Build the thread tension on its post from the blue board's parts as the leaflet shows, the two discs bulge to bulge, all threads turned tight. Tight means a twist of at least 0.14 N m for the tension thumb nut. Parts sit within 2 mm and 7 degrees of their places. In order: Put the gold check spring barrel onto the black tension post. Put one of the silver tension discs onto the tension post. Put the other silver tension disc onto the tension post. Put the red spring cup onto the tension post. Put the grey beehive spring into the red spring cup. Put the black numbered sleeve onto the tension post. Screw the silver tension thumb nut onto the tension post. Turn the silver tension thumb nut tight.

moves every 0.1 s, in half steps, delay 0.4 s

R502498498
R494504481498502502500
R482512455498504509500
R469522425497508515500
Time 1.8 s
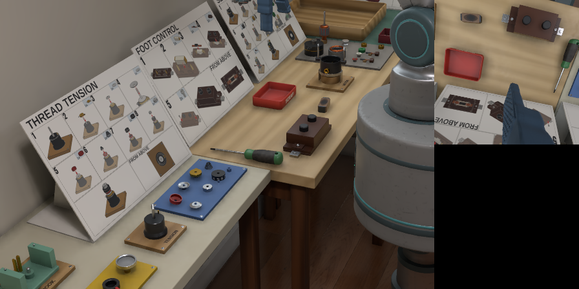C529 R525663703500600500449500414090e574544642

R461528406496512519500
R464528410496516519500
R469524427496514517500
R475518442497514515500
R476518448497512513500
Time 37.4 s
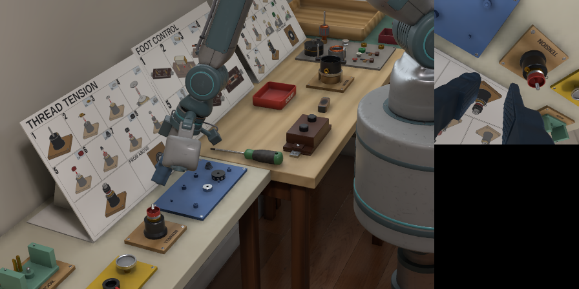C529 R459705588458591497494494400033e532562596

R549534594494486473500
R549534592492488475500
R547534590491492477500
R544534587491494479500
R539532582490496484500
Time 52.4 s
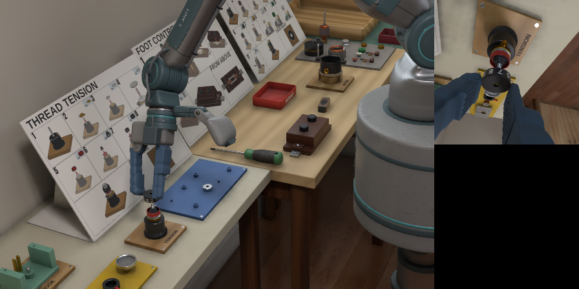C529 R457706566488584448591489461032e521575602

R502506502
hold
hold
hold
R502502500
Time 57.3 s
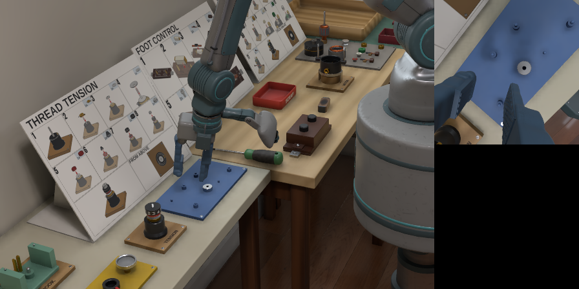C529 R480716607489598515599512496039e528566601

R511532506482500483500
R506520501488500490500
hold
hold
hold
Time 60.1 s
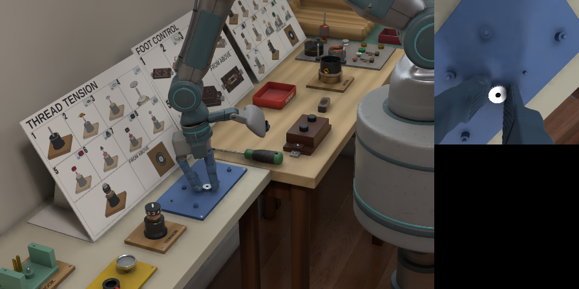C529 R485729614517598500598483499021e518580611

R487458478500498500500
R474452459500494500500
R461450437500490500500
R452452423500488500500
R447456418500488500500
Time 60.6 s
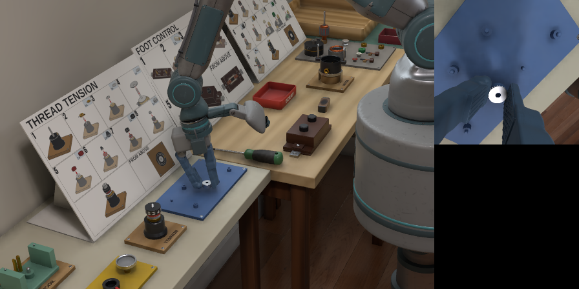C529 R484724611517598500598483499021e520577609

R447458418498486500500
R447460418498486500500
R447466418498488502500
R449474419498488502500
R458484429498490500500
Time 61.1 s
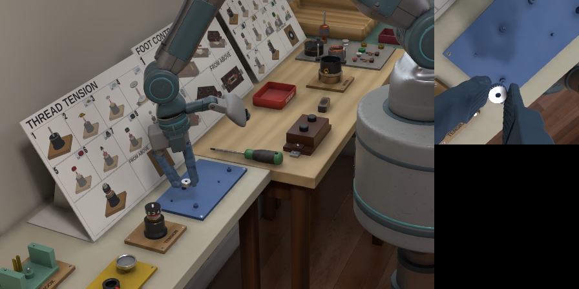C529 R471713592518598502598482509021e521575597

R468496448498494500500
R479502468
hold
hold
R504496501
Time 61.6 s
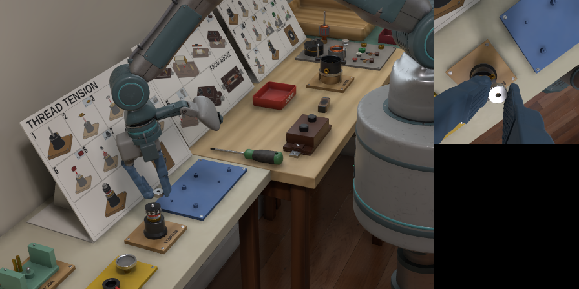C529 R459708574518598504597482519021e519581586

hold
hold
R500502502
R499506504
R501508504
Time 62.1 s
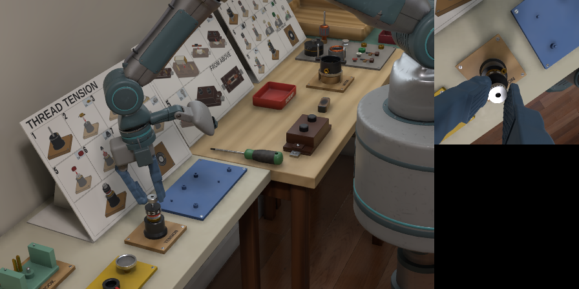C529 R458708572517598503597483519021e518582586

R502506502
R504506499
R502504500500508500500
R501502496500548500500
R500498492500594502500
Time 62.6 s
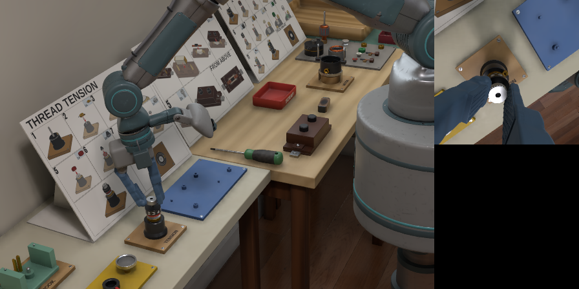C529 R457710572517598503597482519021e518584586

R500498490500618502500
R496498491498624500500
R494498491498624500500
R492498493500624500500
R491498496500624500500
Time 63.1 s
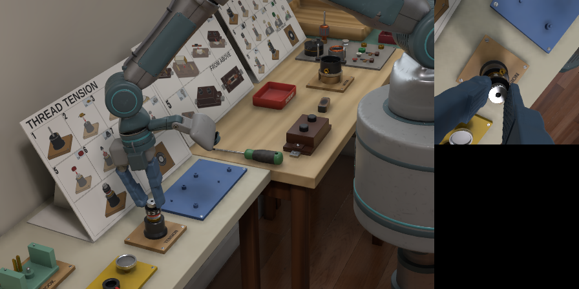C529 R457711570516599495592483465021e517583588

R489498498500624500500
R490498500500622500500
R491498504500622502500
R491500506500616502500
R493500508500610500500
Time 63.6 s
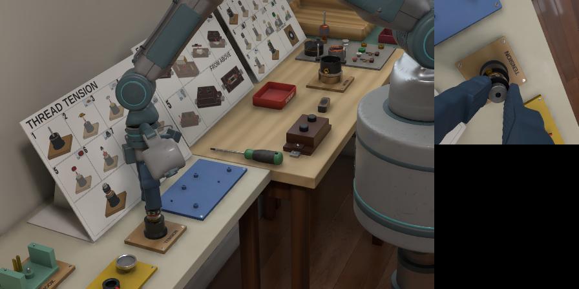C529 R455711568502599483509483402021e520579590

R496500509498604500500
R498498511500600500500
R498500511500598500500
R500500510500598500500
R502500510500598500500
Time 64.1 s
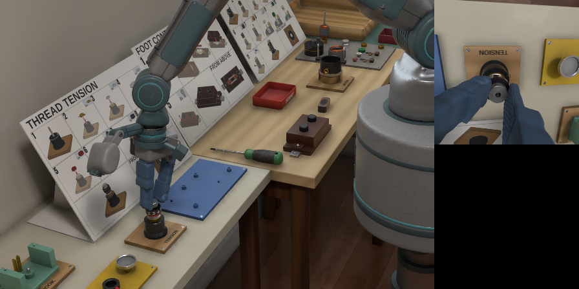C529 R452711569486599490420483442021e523575588

R505500511500600500500
R506500511500604500500
R506500509502586500500
R505498505502546500500
R502498502500514500500
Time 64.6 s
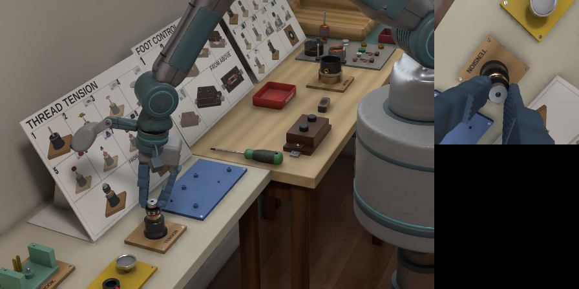C529 R451711572484599504405483526021e524575585

hold
hold
R502500500500500500510
R502500500500500500507
hold
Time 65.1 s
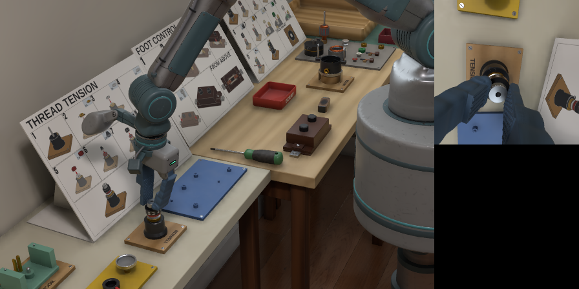C529 R452711573487599511422483561021e523576583

hold
R499496494500494502500
R488492484504482507500
R484490475506470509500
R497494476503464505500
R510498492500468502500
R520498518
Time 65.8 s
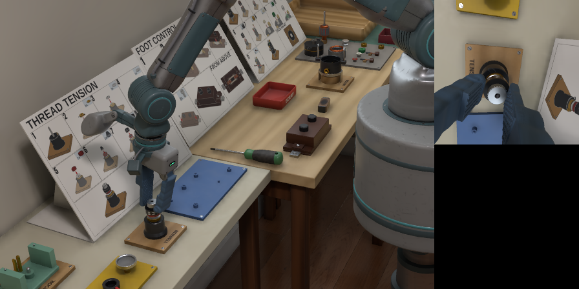C529 R451711572485598511421482558028e523576582

R526498535500496500500
R528498545
R520498535500494498500
R503498512500480498500
R488498484500468498500
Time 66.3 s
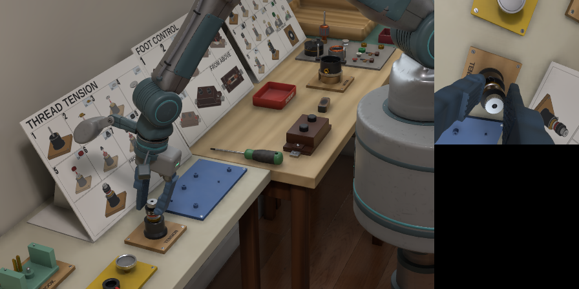C529 R451711571479597509410477538028e525574583

R484498456500462500500
R495498448500462500500
R510498463500462500500
R515498495500468500500
R511498524
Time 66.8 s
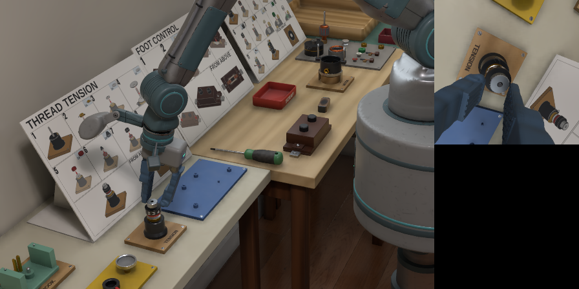C529 R451711573479598505405478523028e524574584

R511498541
R509498549
R504500538500494500500
R498498511500480500500
R497498478500468498500
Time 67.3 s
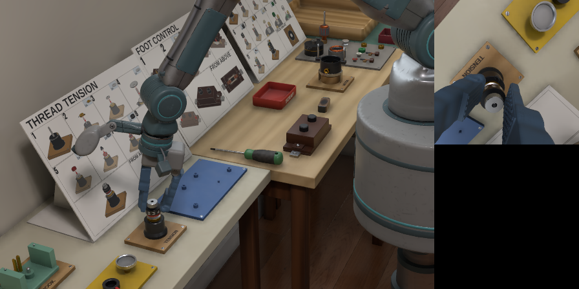C529 R451711569477597500403477498028e525573585

R504498452500462498500
R516498451500460500500
R522498471500462502500
R518496500498470500500
R503498524498484500500
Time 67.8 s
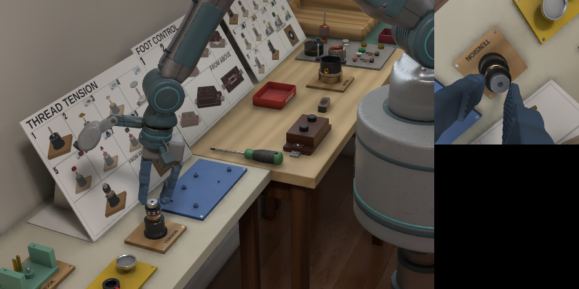C529 R451711572478598496404478482028e524573586

R493500541
R488500548
R491500535502494498500
R495498507502480498500
R507498478502468498500
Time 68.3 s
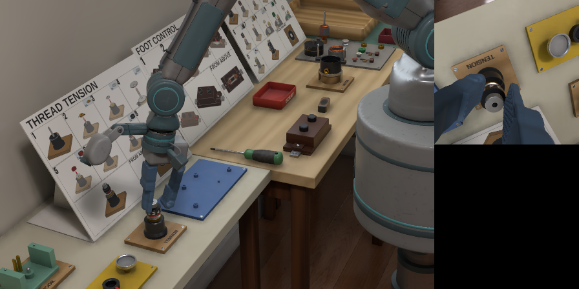C529 R452711568479597490412477458028e524573588

R523498458500462500500
R534498460500462500500
R535496482500462500500
R518496506498470500500
R495498524498484500500
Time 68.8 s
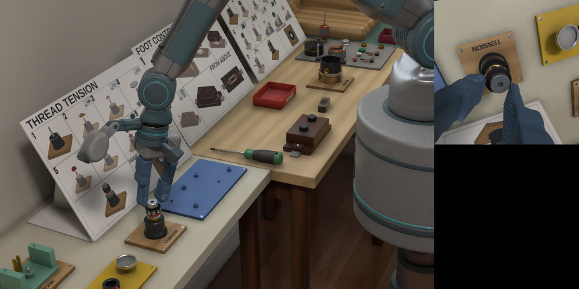C529 R451711570482598488420478444028e523574589

R477500534
R469500538
R477500528502496498500
R494498501502480500500
R516498480500468500500
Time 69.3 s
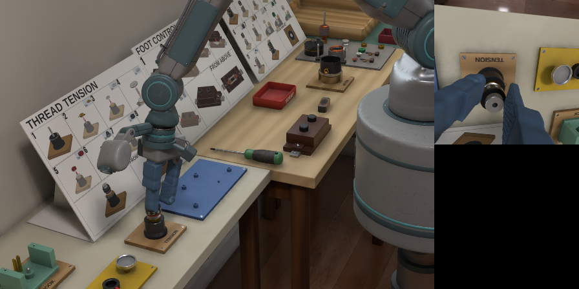C529 R454711568485597483437477426028e523574591

R541498471500462500500
R544496476500468500500
R528496488
R509496496500496500500
hold
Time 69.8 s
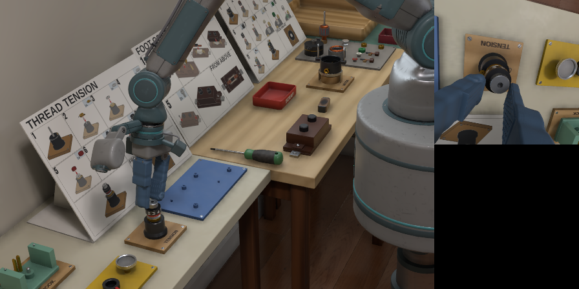C529 R452711569488597481449478417028e522575591

hold
hold
R510498508500484500500
R513500513500472500500
R496500517500478500500
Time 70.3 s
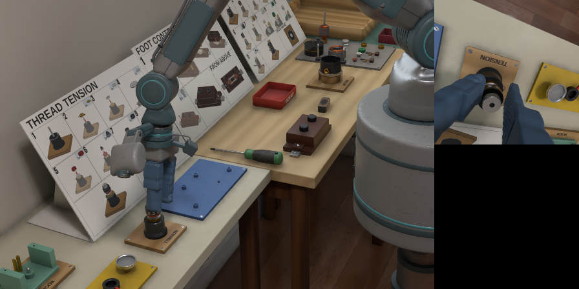C529 R456711566491598480459478411028e523574590

R475498518
R462498521
R461498519500498500500
R483498506500486500500
R510498492500472500500
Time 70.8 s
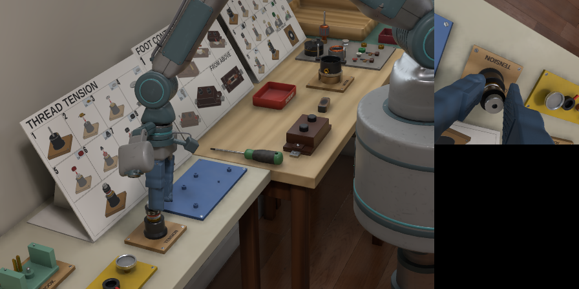C529 R456711567494597479472478407028e522576592

R540496487500462502500
R557496491500460502500
R546498504500462500500
R521500514500466500500
R488500513502478500500
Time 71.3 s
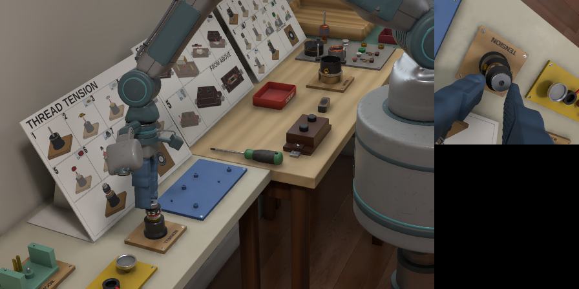C529 R452711568497597478485477404028e520578592

R468498505
R455498502
R459498501500498500500
R481498498500486500500
R511496495500472502500
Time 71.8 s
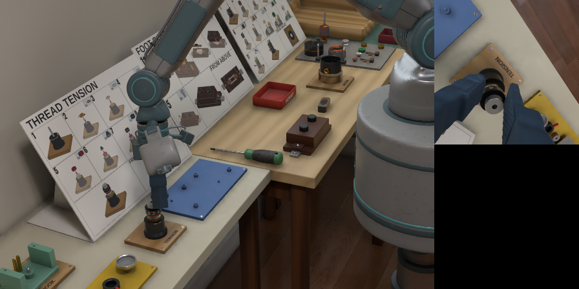C529 R458711568503598478512478403028e520578592

R540496504500464502500
R554496515500462502500
R542498522500462500500
R515498521500464500500
R487500507502476500500
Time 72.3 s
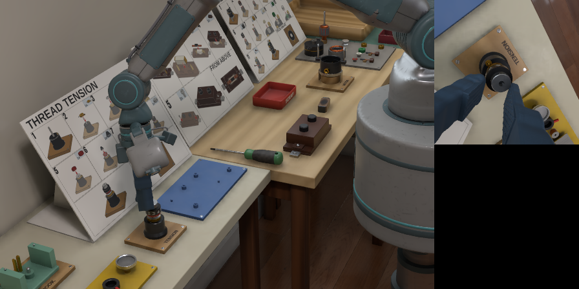C529 R453711567506597478525478406028e518581592

R469500490
R457500483
R461498482500500500500
R485498489500488502500
R513496501500472502500
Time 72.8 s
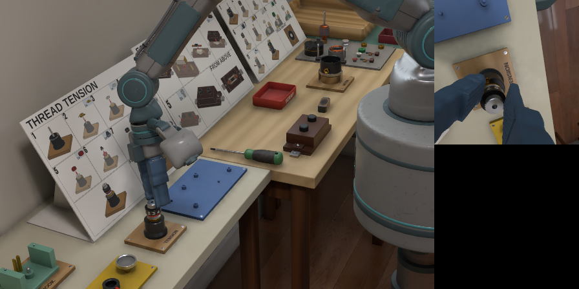C529 R458711570512597481551477417028e518582592

R537496520500464502500
R545496535500462502500
R528496535500462502500
R503498524500464500500
R485498499500478500500
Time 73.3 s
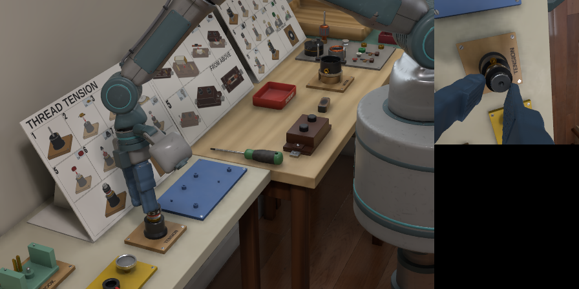C529 R455711567515597483562477425028e517584591

R477500479502492500500
R468500466
R472500465500500502500
R490498484500486502500
R511496504500472502500
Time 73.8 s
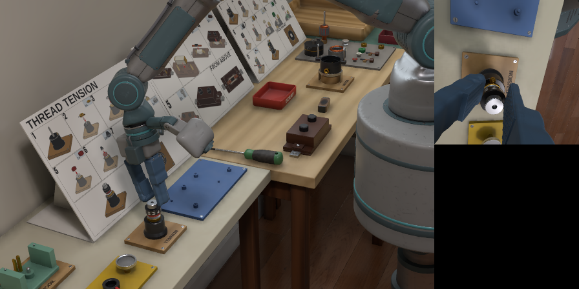C529 R459711572519597487580477445028e516584591

R520496518500464502500
R517496523498464502500
R510496516500478500500
R505496505500492500500
hold
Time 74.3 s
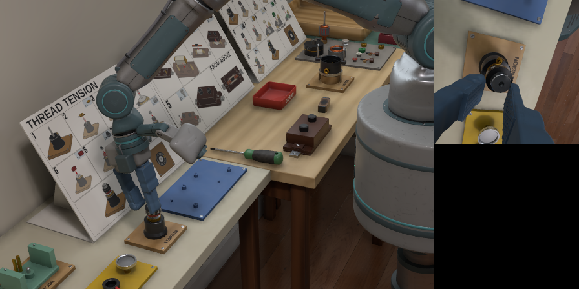C529 R456711568521597490587477456028e516586588

hold
R502498502
hold
R501498504500476500500
R502498508500434502500
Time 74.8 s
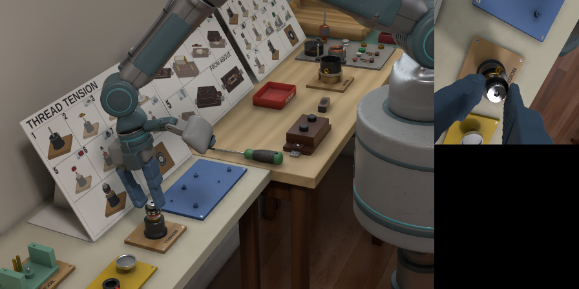C529 R458711570521597492592477469028e516586588

R502500510500426500481
R501498506502456500500
hold
hold
hold
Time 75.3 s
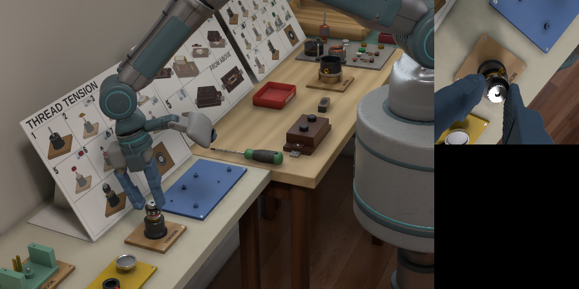C529 R458712571522597500597478502028e516587586

hold
R503498497500526502500
R503500493500570502500
R500500490498604500500
R497500488498614500500
R496500491498616500500
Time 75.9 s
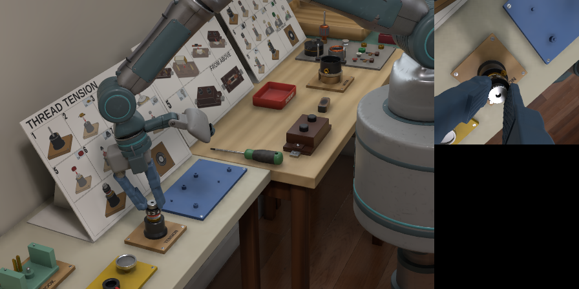C529 R458712572523597502597477506021e516587586

R494500491500616500500
R490500494500616498500
R491500496500614498500
R489500498498614500500
R490500500500614502500
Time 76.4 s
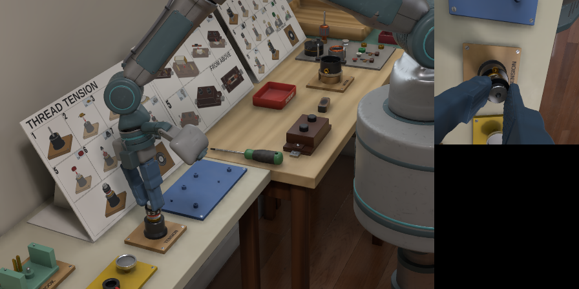C529 R456712569514598483562478425020e517583591

R491500504500610500500
R491500506500604500500
R493500508500592500500
R495500507500578502500
R497500507500564502500
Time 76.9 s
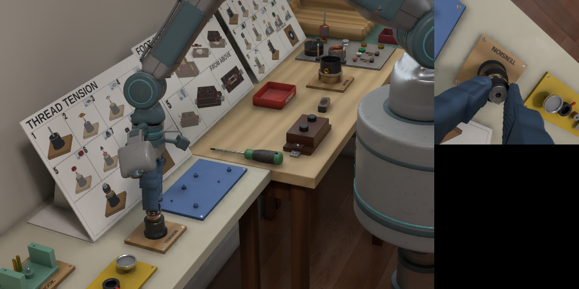C529 R453712568493598480466478408021e521576591

R499500504498550500500
R499500504498532500500
R500500502500514502500
hold
hold
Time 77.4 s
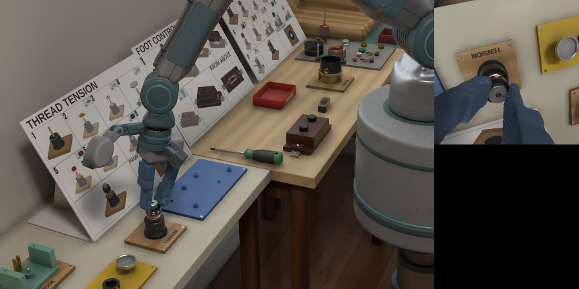C529 R452712570481598490414478454020e523574588

hold
R500500502500514500500
R501500504500528500500
R499500504500534500500
R501500504500534500500
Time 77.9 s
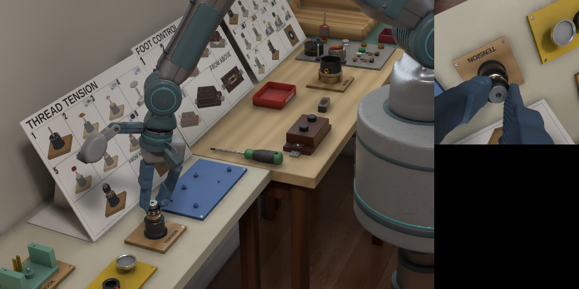C529 R451712570479597492409478464020e524574588

R501500506500536500500
R501500506500536500500
R501500506500536500500
R501500506500536500500
R501500506500536500500
